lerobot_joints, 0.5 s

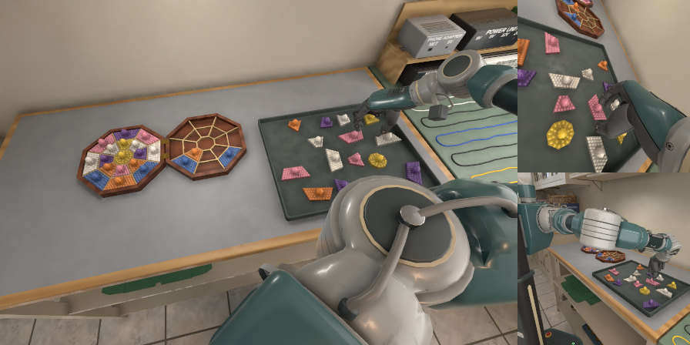R joints 85 132 -102 97 127 -53 -66, 188 -591 870, 1 0 -100, 97 25 1, 36, tips 15 21 125, 24 72 125, 6 72 125, -10 40 66, -22 39 60. Torso joints 637. Base. Head -46 57. Camera 97 -56 1345, 38 -39 -84, -72 -69 0
{"j1.pos": 84.9, "j2.pos": 131.7, "j3.pos": -101.6, "j4.pos": 97.0, "j5.pos": 126.5, "j6.pos": -53.0, "j7.pos": -65.8, "grip.pos": 38, "thumb_x.pos": 15.1, "thumb_y.pos": 20.9, "thumb_z.pos": 124.7, "index_x.pos": 23.8, "index_y.pos": 72.1, "index_z.pos": 125.2, "middle_x.pos": 6.4, "middle_y.pos": 72.3, "middle_z.pos": 124.8, "ring_x.pos": -10.1, "ring_y.pos": 40.0, "ring_z.pos": 66.0, "little_x.pos": -21.7, "little_y.pos": 39.2, "little_z.pos": 59.6, "t1.pos": 636.9, "forward.pos": 0.0, "left.pos": 0.0, "turn_left.pos": 0.0, "pan.pos": -46.1, "tilt.pos": 57.2}

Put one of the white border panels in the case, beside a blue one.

{"j1.pos": 89.5, "j2.pos": 130.5, "j3.pos": -103.8, "j4.pos": 81.9, "j5.pos": 129.7, "j6.pos": -61.9, "j7.pos": -76.7, "grip.pos": 38, "thumb_x.pos": 15.0, "thumb_y.pos": 21.0, "thumb_z.pos": 124.8, "index_x.pos": 23.9, "index_y.pos": 72.0, "index_z.pos": 125.2, "middle_x.pos": 6.4, "middle_y.pos": 73.0, "middle_z.pos": 124.7, "ring_x.pos": -10.2, "ring_y.pos": 40.0, "ring_z.pos": 66.1, "little_x.pos": -21.1, "little_y.pos": 39.2, "little_z.pos": 59.0, "t1.pos": 636.9, "forward.pos": 0.0, "left.pos": 0.0, "turn_left.pos": 0.0, "pan.pos": -46.0, "tilt.pos": 57.2}
